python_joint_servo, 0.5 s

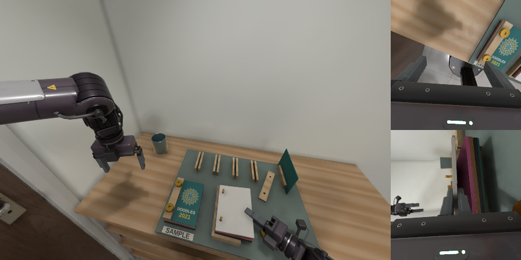R joints 43 85 -124 120 55 16 -45, 358 -236 88, 80 57 -17, -7 -19 -98, 7. L joints 133 37 -126 104 -74 30 151, 481 198 264, 0 0 -100, 0 -100 0, 110. Torso joints 831. Base. Camera 141 -11 659, 80 -9 -60, -11 -99 0
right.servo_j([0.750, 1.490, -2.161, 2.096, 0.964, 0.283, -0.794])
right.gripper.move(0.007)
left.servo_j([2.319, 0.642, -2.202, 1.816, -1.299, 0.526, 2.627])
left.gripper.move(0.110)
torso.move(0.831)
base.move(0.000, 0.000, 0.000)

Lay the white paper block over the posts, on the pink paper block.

right.servo_j([0.751, 1.491, -2.159, 2.098, 0.958, 0.277, -0.798])
right.gripper.move(0.022)
